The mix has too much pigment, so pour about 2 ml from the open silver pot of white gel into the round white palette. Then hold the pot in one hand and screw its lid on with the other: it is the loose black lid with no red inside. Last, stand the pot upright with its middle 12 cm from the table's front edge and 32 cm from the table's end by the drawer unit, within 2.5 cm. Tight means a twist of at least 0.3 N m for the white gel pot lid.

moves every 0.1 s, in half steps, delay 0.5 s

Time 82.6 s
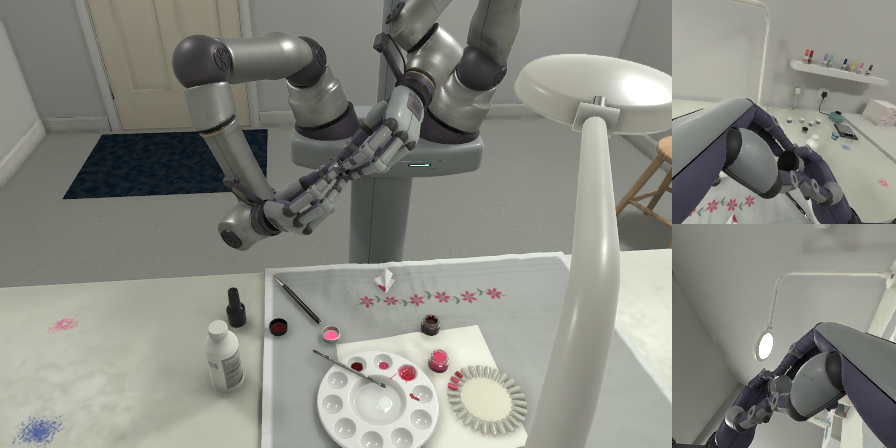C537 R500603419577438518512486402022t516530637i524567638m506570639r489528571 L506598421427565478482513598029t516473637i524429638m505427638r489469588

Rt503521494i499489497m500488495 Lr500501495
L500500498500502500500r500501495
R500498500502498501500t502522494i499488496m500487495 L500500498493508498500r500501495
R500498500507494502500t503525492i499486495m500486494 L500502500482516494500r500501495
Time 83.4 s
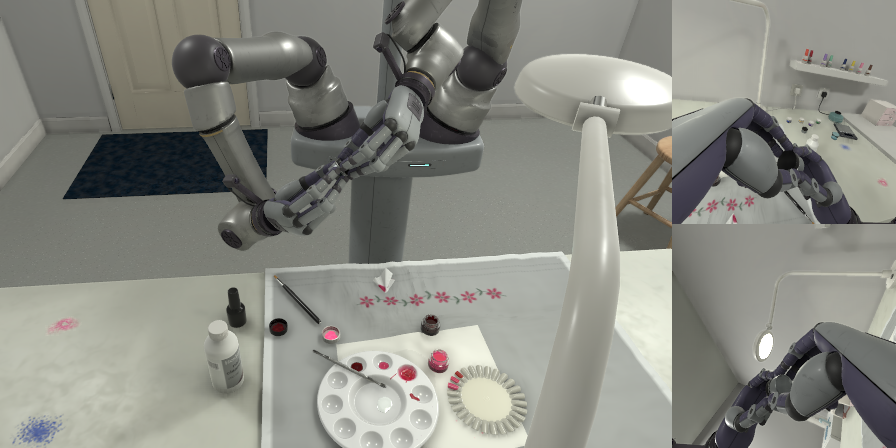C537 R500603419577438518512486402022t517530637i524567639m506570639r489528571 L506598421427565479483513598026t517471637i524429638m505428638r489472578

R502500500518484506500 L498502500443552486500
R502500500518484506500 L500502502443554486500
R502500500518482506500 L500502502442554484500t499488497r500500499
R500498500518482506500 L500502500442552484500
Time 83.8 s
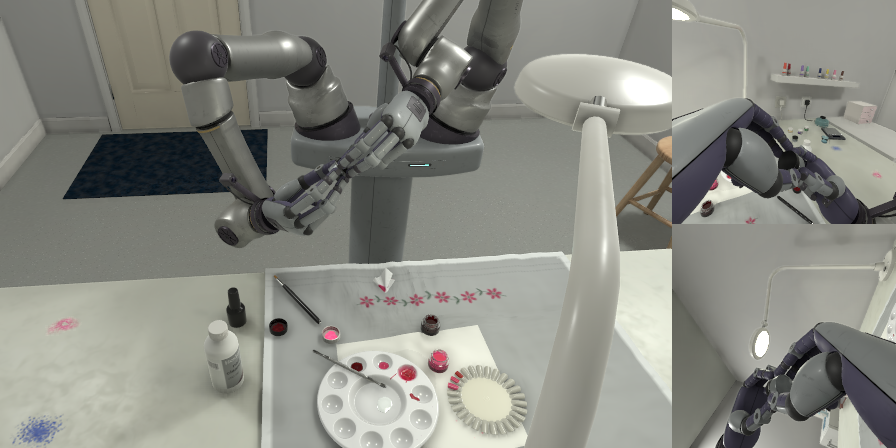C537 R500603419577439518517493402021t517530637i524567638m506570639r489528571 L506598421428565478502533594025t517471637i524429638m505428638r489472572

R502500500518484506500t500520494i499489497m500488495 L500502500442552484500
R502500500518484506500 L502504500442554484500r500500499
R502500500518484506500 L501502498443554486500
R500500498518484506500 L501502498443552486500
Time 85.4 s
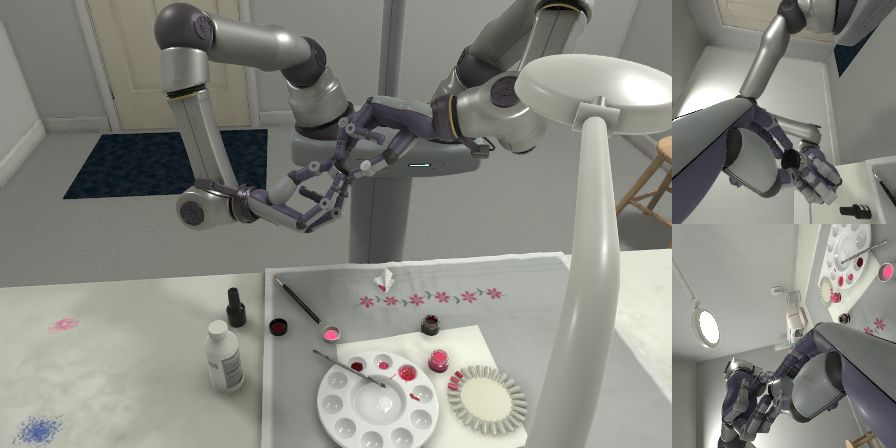C537 R501603418576439522557547433021t510530636i524564638m506571640r489528571 L506598422427565479545523414023t516469637i524427638m506431636r489472570

hold
L497502497500500500500
hold
hold
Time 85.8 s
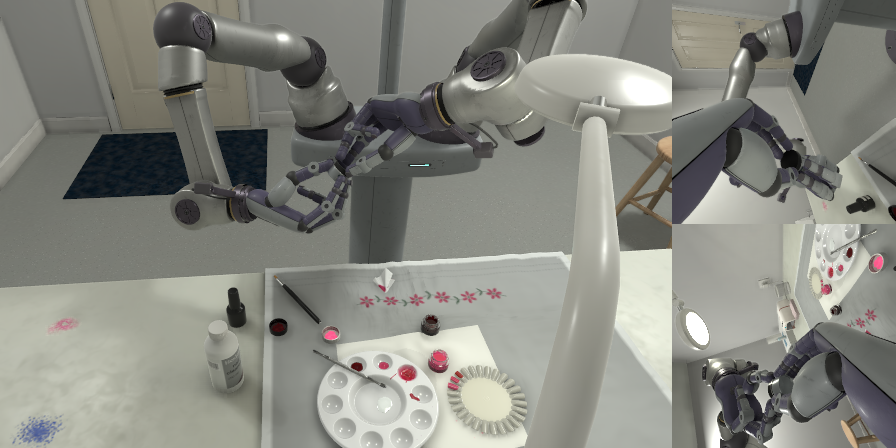C537 R501603418576440522560554441021t512531636i524566638m505571640r489528571 L506598421427565479526499404021t515468636i524428638m505431636r489472570

R501496504
hold
Lt502491498i500506499
hold
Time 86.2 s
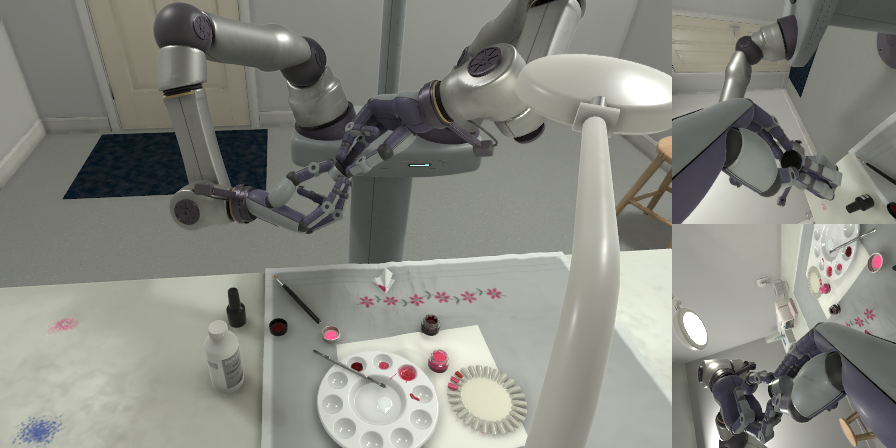C537 R501603418577440523560554441021t511531636i524566638m505571640r489528571 L506598421427565479525497403021t516467636i524428638m505431636r489472570

hold
Lt501494498
hold
hold
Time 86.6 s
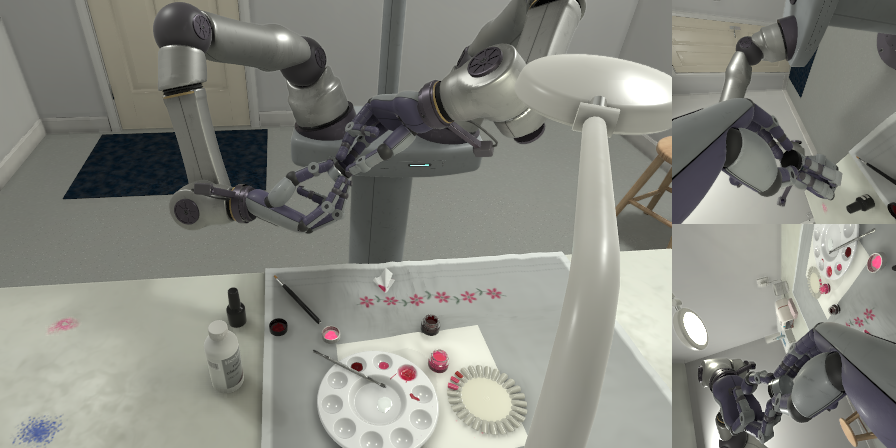C537 R501604418577440522560554441021t511531636i524566638m506571640r489528571 L506598421427565479525497403020t516466636i524428638m505431636r489472570

hold
hold
hold
hold
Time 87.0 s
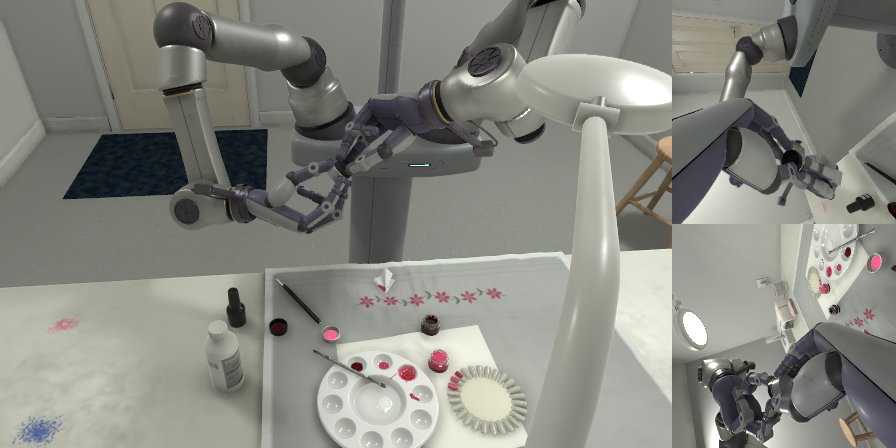C537 R501604418577440522560554441021t512531636i524566638m505571640r489528571 L506598421427565479525497403016t517462635i524427638m506431636r489472570

hold
Lt501499500i500504499m500501500r500500502
Lt500506501i500499499m500495501r500499509
Lt500514502i501493500m500489502r500499510
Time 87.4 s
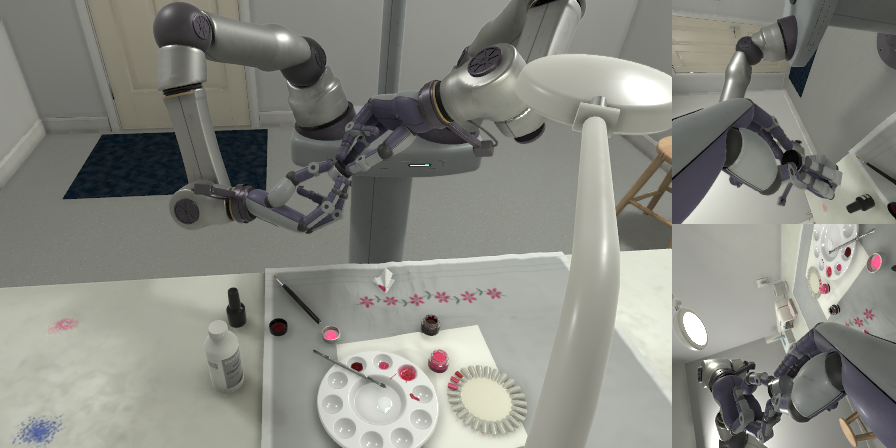C537 R501604418577440522560554441021t512531636i524566638m505571640r489528571 L506598421427565479525497403016t517462635i524427638m506431636r489472570

Lt500516502i501492500m500488502r500498510
R502496501 Lt500516502i501493500m500488502r500498510
Rt506525492i499487495m500484492 Lt500506501m500489502r500498508
Rt505523494i499488496m500485494 Lt500502500i500499500m500495501
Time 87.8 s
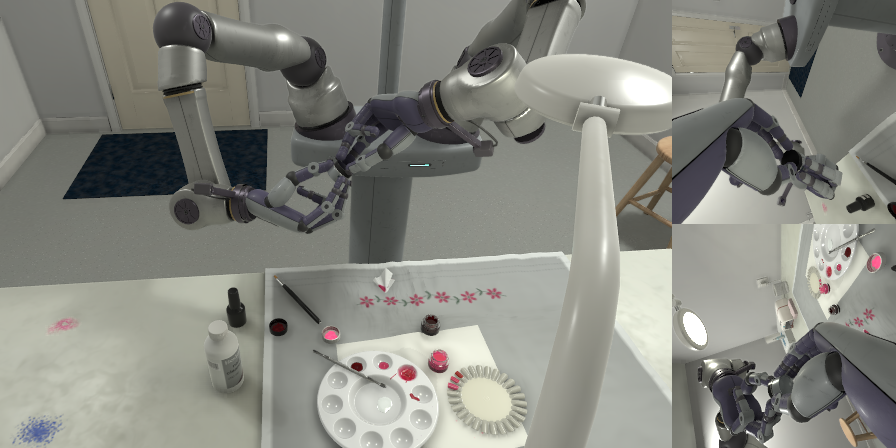C537 R501604418577440522560554441021t512531636i524566638m506571640r489528571 L506598421427565479525497403016t517462635i524427638m506431636r489472571

Rt504521494i499489496m500487494 Li500501500m500501500
L498498500507494502500
L500498502516486504500t500499500
Rt503522494 L500498502527476508500
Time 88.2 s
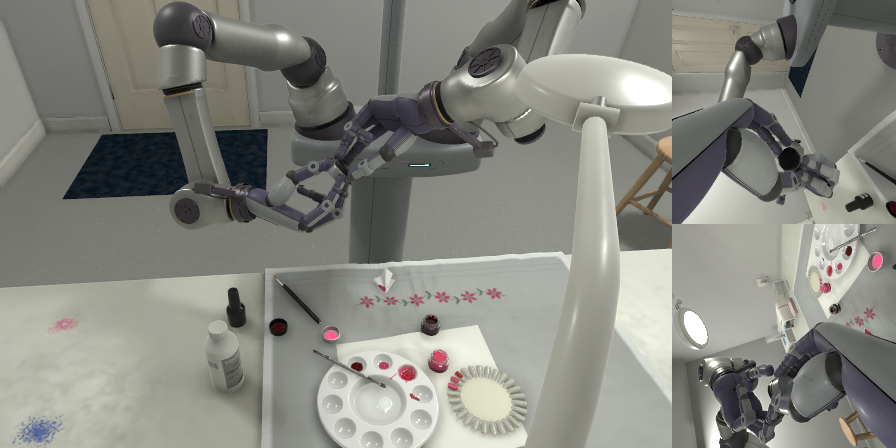C537 R501603418576440523560554441021t513530636i524566638m505570639r489528571 L506598421427565479525496403040t517477637i525419638m505421637r489470583

L500498502536466511500
L502498501547456515500
L502498501558446518500
L500498502565442521500
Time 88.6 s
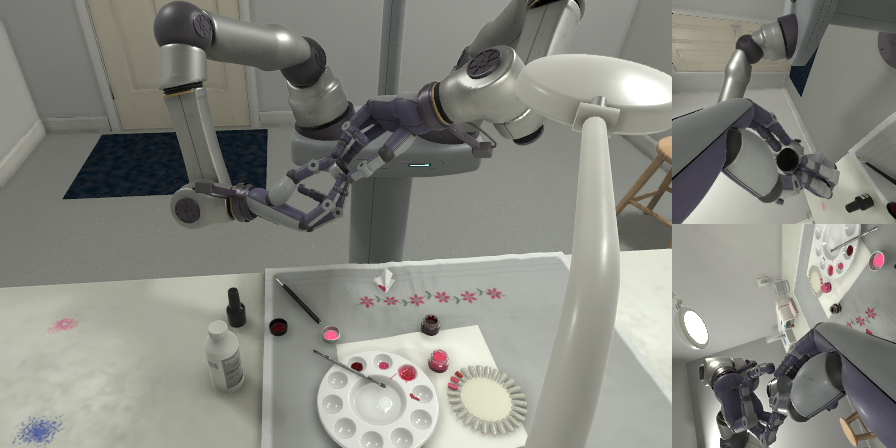C537 R501603418576440523560554441022t515529637i524566638m505569639r489528571 L506599421427565479526498404044t517479637i525418638m505418638r489469588

L500496502565442521500
L500498502567440520500
L500498500567440520500
L498498500565440519500
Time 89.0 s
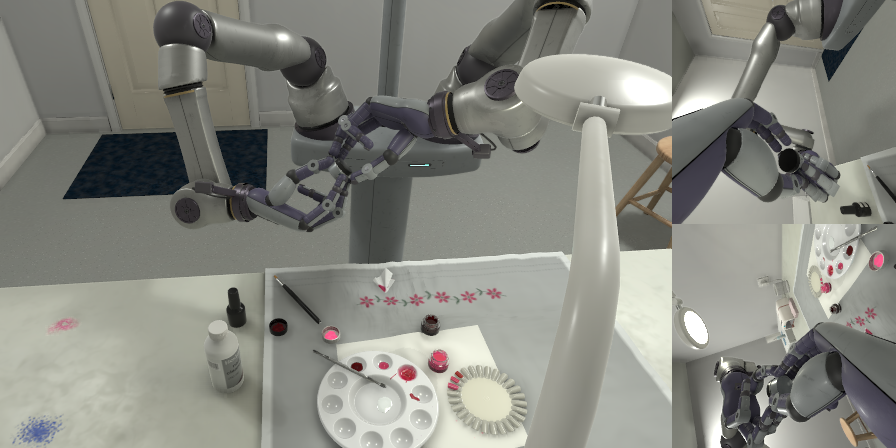C537 R501603418576440523560554441022t515529637i524566638m506569639r489528571 L506598421427565478548526416043t517478637i525419638m505418638r489469588

L496500499565440519500
L496500499565440519500
L498500499565440519500
L496500499560444516500
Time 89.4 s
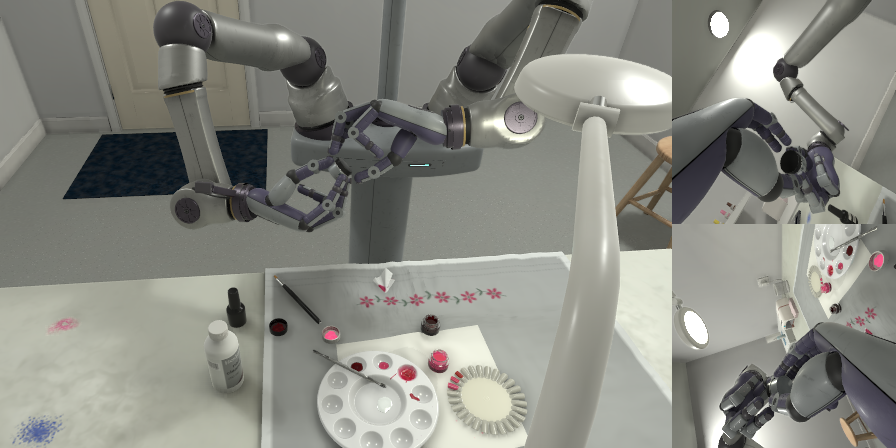C537 R501603418576440523560554441022t515529637i524566638m506569639r489528571 L506598422427565479568566468043t517478637i525419638m505418638r489469588

L496498499551452514500
L494498500538464511500
L495498497527474508500
L495498497517484504500
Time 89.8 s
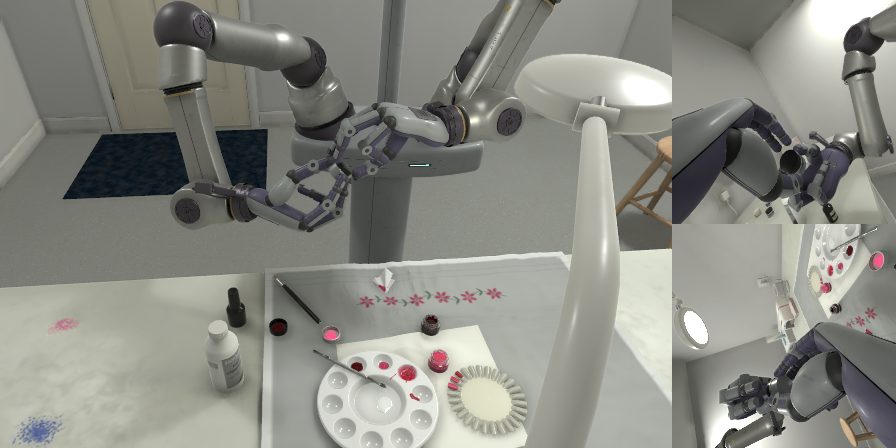C537 R501603418576440523560554441022t515529637i524566638m506569639r489528571 L506598422427565479556575535043t517478637i525419638m505418638r489469588

hold
L498498499500498500500
hold
hold
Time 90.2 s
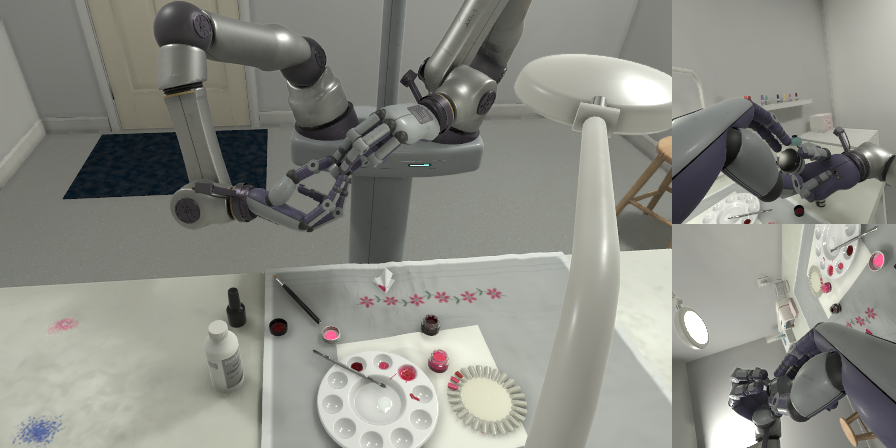C537 R501603418576440523560554441022t515529637i524566638m506569639r489528571 L506599422427565479529557577043t517478637i525419638m505418638r489469588

hold
hold
hold
Rt501522494m500488496
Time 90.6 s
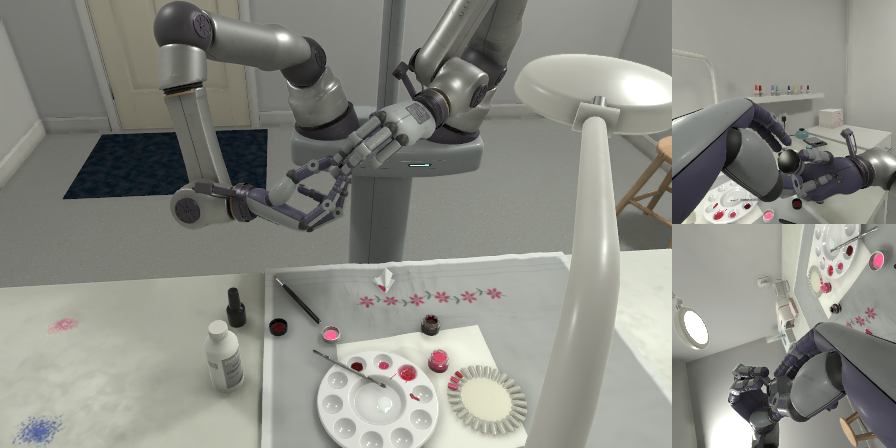C537 R501603418576440523560554441022t515529637i524566638m505569639r489528571 L505598421427565479522551583043t517478637i525419638m505418638r489469588

hold
hold
hold
hold
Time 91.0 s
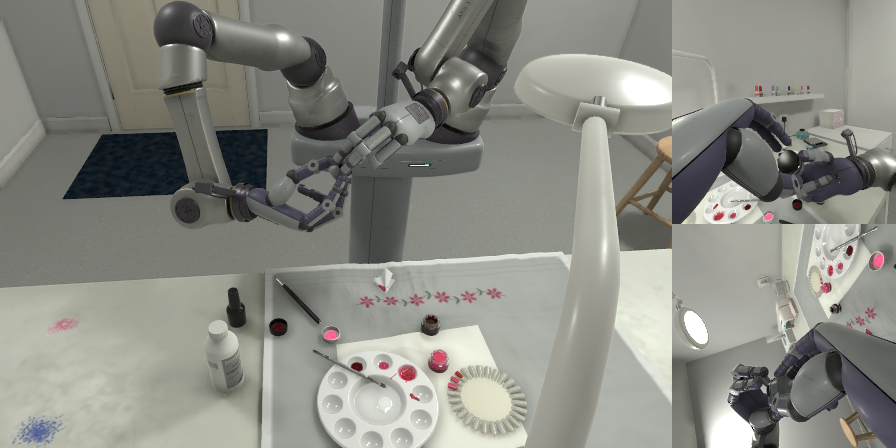C537 R501603418576440523560554441022t515529637i524566638m506569639r489528571 L505598421427565479521551583043t517478637i525419638m505418638r489469588

hold
hold
hold
hold
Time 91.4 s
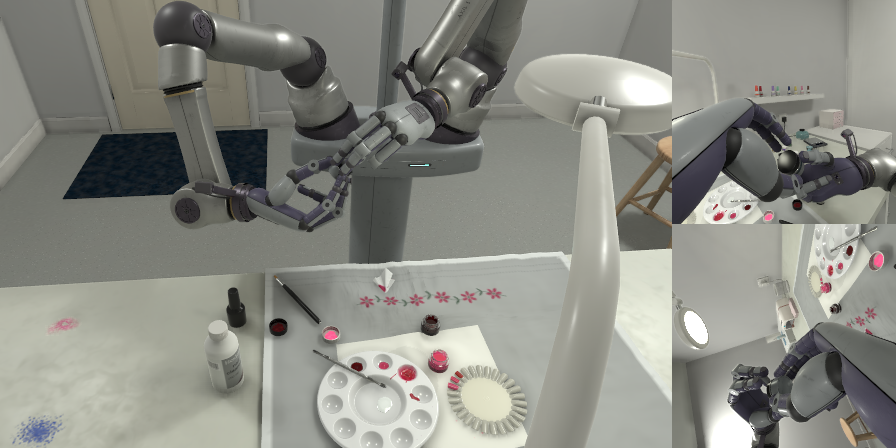C537 R501603418576440523560554441022t514529637i524565638m505569639r489528571 L505598421427565479522551583043t517478637i525419638m505418638r489469588

hold
Rt504522494m500487494 L500500500497506497500
L500500500495512495500
L500502498492518492500
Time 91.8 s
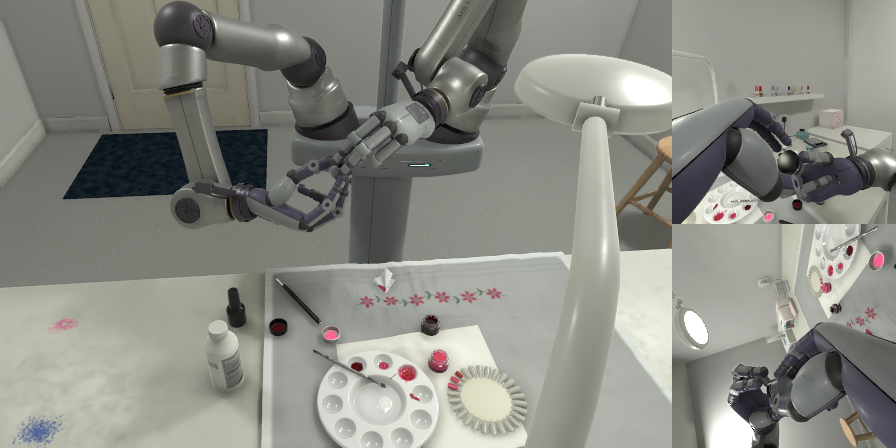C537 R501603418576440523560554441022t514529637i524565638m506570640r489528571 L505598421427565479522551583043t517478637i525419638m505418638r489469588

L498502499489524488500
L498502500491522490500
L500502500494516493500
hold
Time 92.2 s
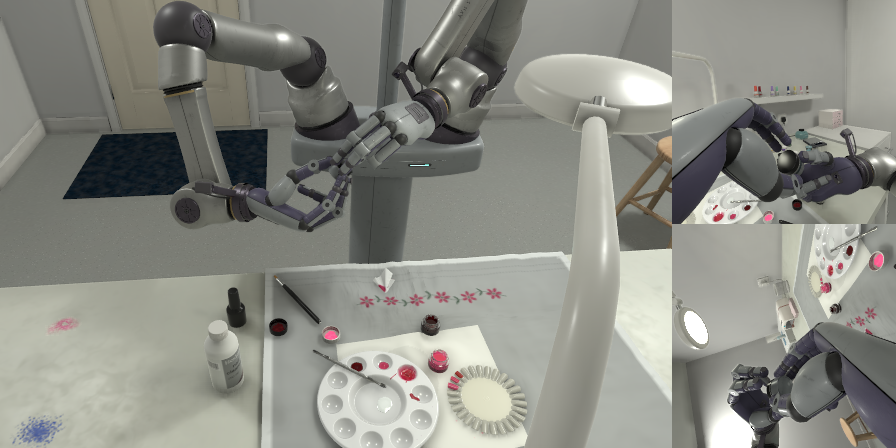C537 R501603418576440523560554441022t514529637i524565638m505569639r489528571 L505598421427565479524552582043t517478637i525419638m505418638r489469588

L500500500
L500500500500500500500
L500500500
hold
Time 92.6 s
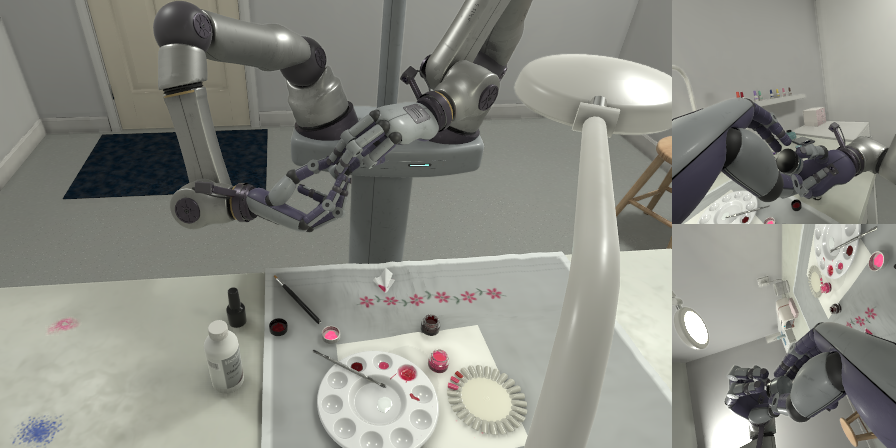C537 R501603418576440523560554441022t515529637i524565638m505569639r489528571 L505599422430570486539555574043t517478637i525419638m506418638r489469588

hold
hold
Lt500498500i500503500m500503500
Lt500495500i499505500m500506500
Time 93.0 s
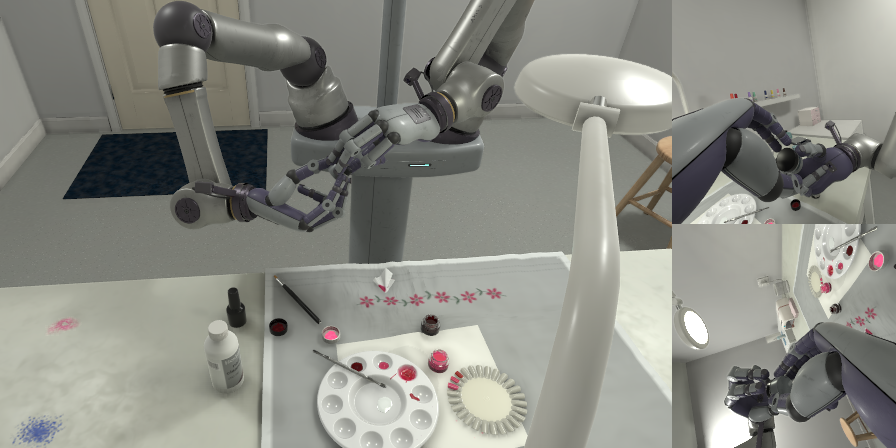C537 R501603418576440523560554441022t515529637i524565638m505569639r489528571 L505599422430570487542555572043t517478637i525419638m506418638r489469588

Lt500495500i499505500
Lt500495500i499505500m500506500
Lt500495500i499506500m500506500
Lt500495500i499506500m500506500
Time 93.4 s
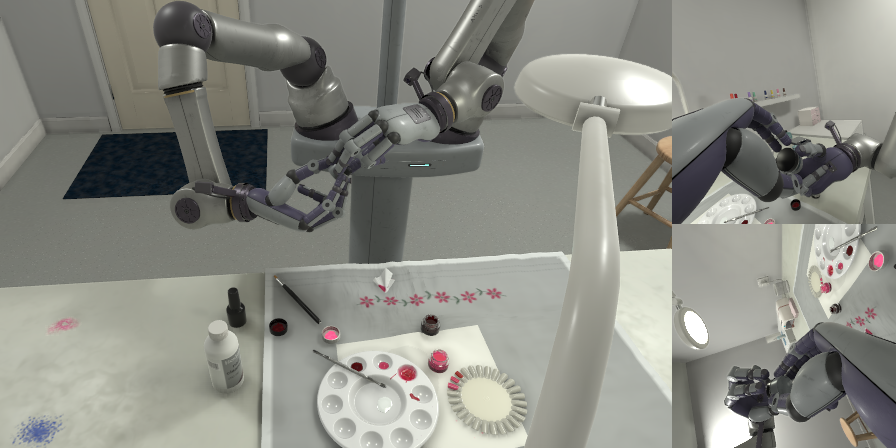C537 R501603418576440523560554441022t515529637i524565638m505569639r489528571 L505599422430570487542555572043t517478637i525419638m505418638r489469588

Lt500498500i500501500m500500499
Rt502523494i499490497m500488495 Lt500493498i500503499m500503498r500501499
Lt501486496i500506498m500507497r500502495
Lt501481494i499510497m500511496
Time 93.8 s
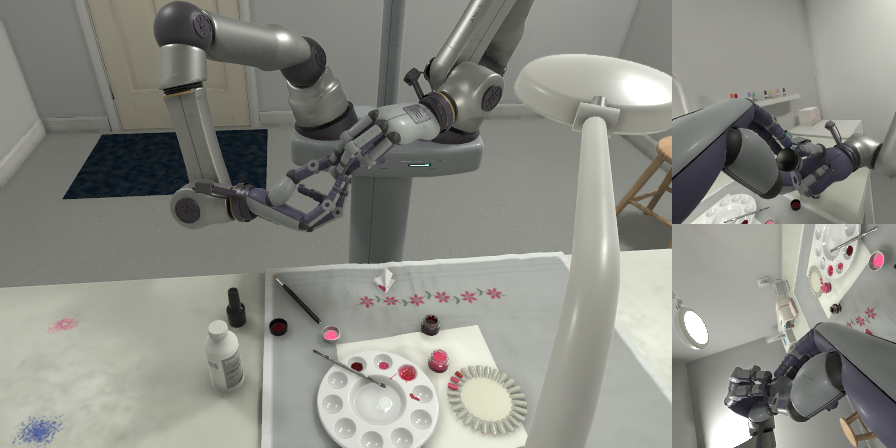C537 R501603418576440523560554441022t515529637i524565638m505569639r489528571 L505599422430570487542555572032t517473637i525424638m505425638r489469588

Lt501483495r500501495
Lt501483495i499511497r500501495
Lr500501495
Lr500501495
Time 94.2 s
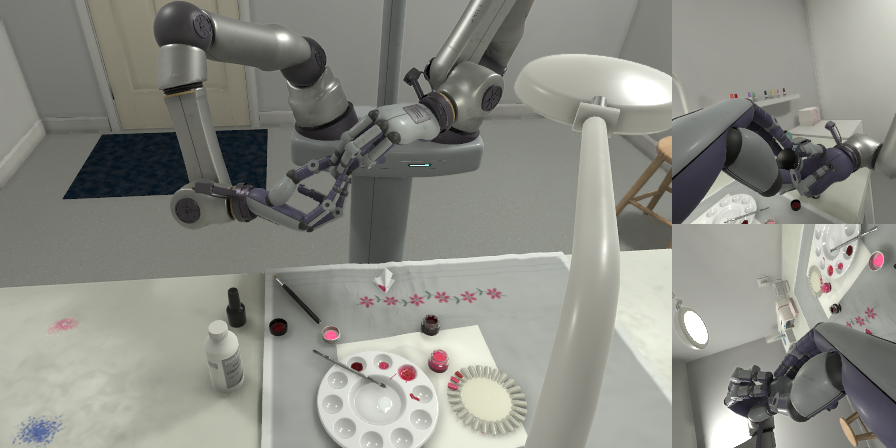C537 R501603418576440523560554441022t515529637i524565638m505569639r489528571 L505599422430570487542555572027t517471637i524427638m505427638r489469588

Lr500501495
Lr500501495
Lr500500495
Rt501518495i499492497m500490495
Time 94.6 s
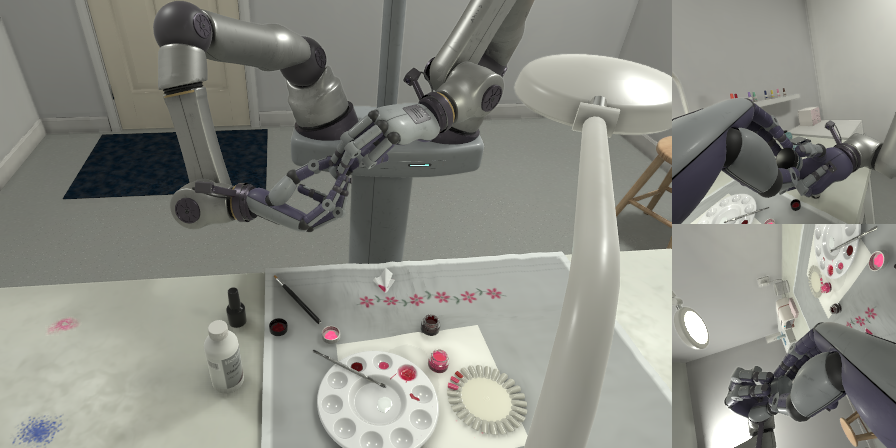C537 R501603418576440523560554441022t515529637i524566638m505569639r489528571 L505599422430570487542555572025t517469637i524427638m505428638r489471582

Rt500507499i500497499m500496499 Lr500499497
Rt500499500i500501500m500501500
Ri500501500m500501500
Rt501499500i500502500m500502500
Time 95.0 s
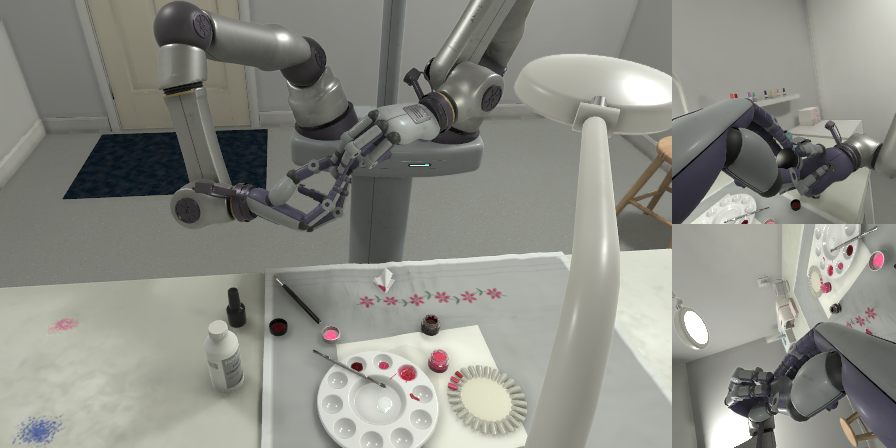C537 R501603418576440523560554441022t515529637i524566638m506569639r489528571 L505599422430570487542555572025t517469637i524428638m505428638r489473575

Rt501498500i500502500m500502500
Rt501496499i501506499m500506499r500500502
Rt501492499i501513499m500509498r500501509
Rt501496500i501511500m500507499r500501510
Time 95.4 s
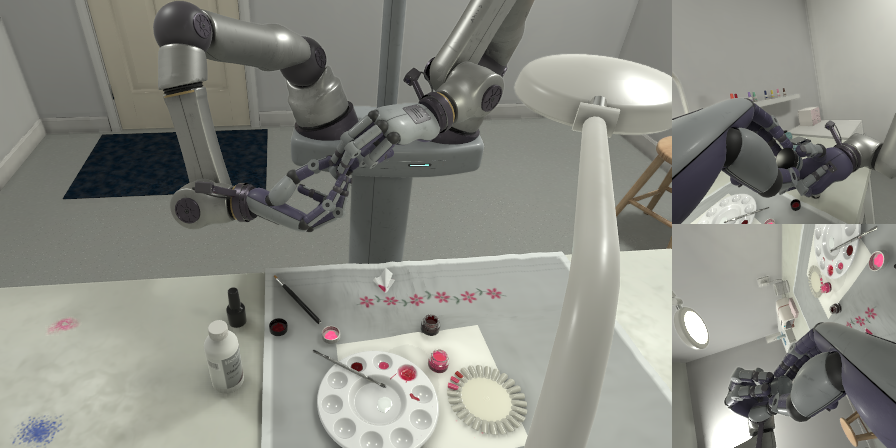C537 R501603418576440523560554441024t514528637i524567638m506570640r489528571 L505599422430570487542555572025t517469637i524428638m506428638r489472571

Rt501500500i501506500m500503499r500502510
Rt501502500r500502509
Rt501502500r500501507
hold
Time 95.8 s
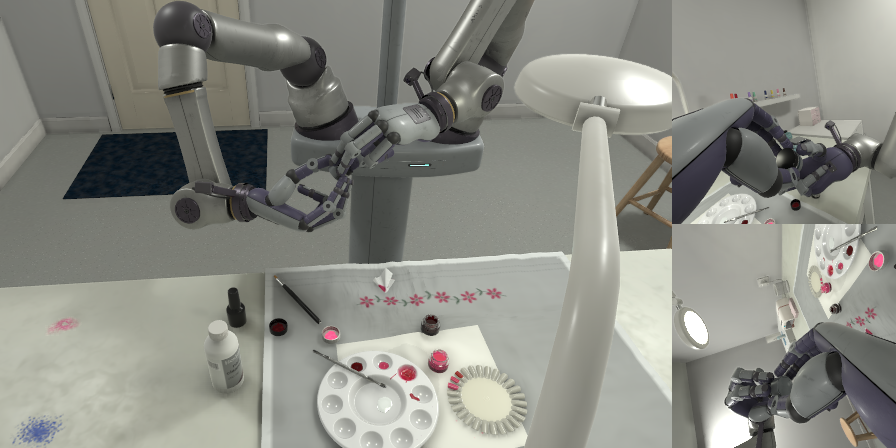C537 R501603418576440523560554441030t515525637i524570638m505574639r489528571 L505599422430570487542555572025t517469637i524428638m505428638r489472571

hold
hold
R500500500500502498500
R500500500497506497500
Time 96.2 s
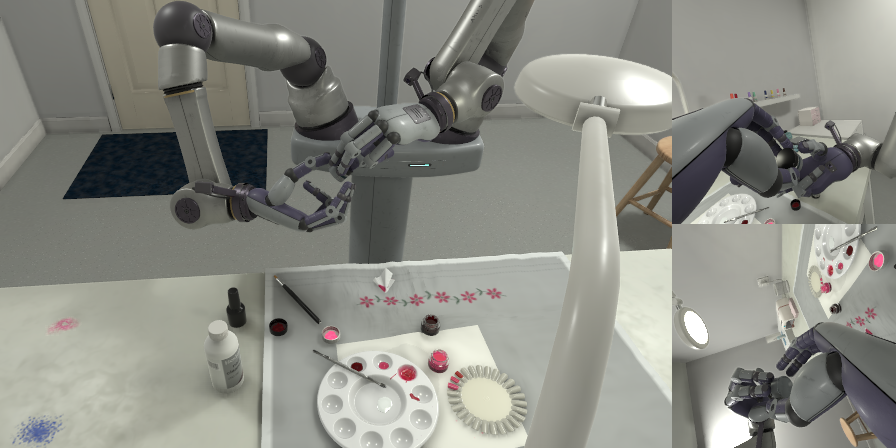C537 R501603418576440523560554441041t516522637i525580638m506580638r489530584 L505599422430570487542555572025t517469637i524428638m506428638r489472571

R500502502496510493500
R499502504494514491500
R499502504491516490500
R499502504491516488500
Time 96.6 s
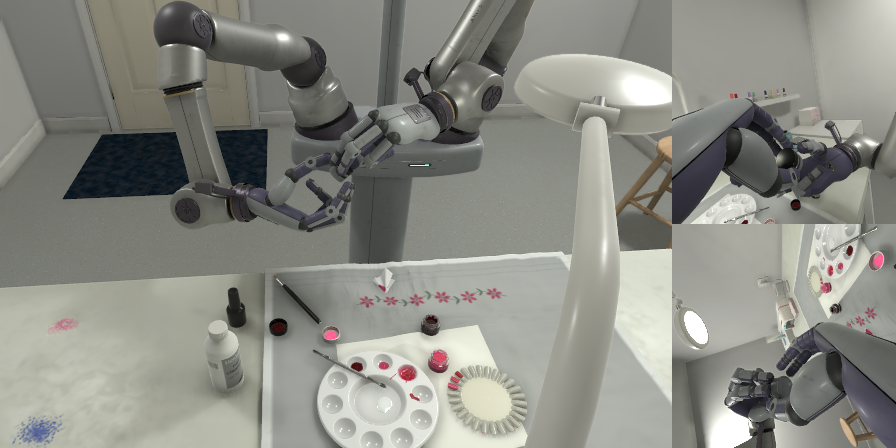C537 R501603418576440523560554441041t516523637i525580638m505580638r489530588 L505599422430570487542555572025t517469637i524428638m505428638r489472571

R501502504493516487500
R501502504493514489500
R501502504494512493500
R499502502497508495500
